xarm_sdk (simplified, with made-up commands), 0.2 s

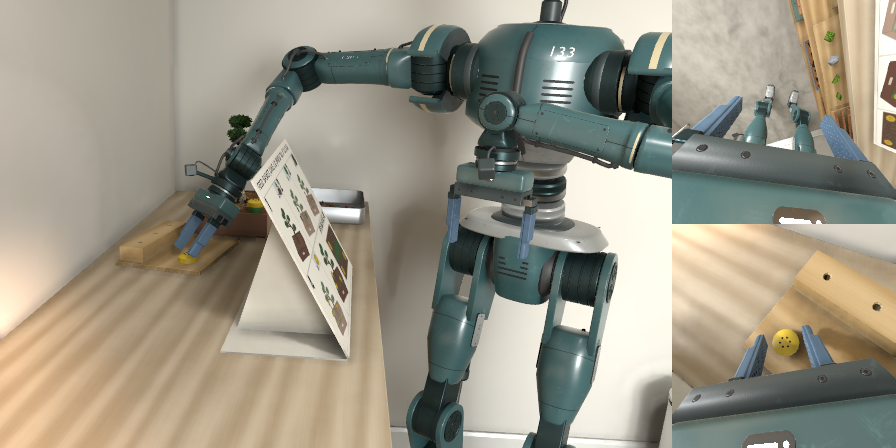R 456 -536 898, 60 -17 -79, -27 -96 0, 50. L 361 59 1019, 0 0 -100, 0 -100 0, 110. Base. Camera 1340 447 1317, -79 -55 -26, -58 81 5
right.set_servo_cartesian([455.8, -535.8, 898.5, -179.7, -38.2, -16.1])
right.set_gripper_position(384)
left.set_servo_cartesian([360.6, 58.5, 1019.2, -180.0, 0.0, 0.0])
left.set_gripper_position(850)
base.move(0.0, 0.0, 0.0)

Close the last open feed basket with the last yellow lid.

right.set_servo_cartesian([456.6, -536.3, 888.5, -179.7, -38.2, -16.1])
left.set_servo_cartesian([360.5, 58.6, 1019.2, -180.0, 0.0, 0.0])
